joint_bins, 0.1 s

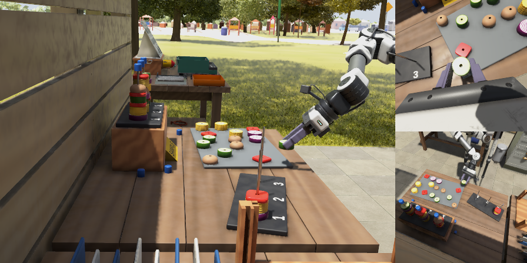R joints 81 107 -101 132 -132 69 96, 718 -187 77, 60 -36 -71, -51 -86 0, 39. Torso joints 570. Base. Camera 1359 780 403, -34 -90 -26, -94 34 3

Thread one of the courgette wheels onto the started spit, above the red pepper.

118 130 133 123 135 134 129 85 128 128 128 128
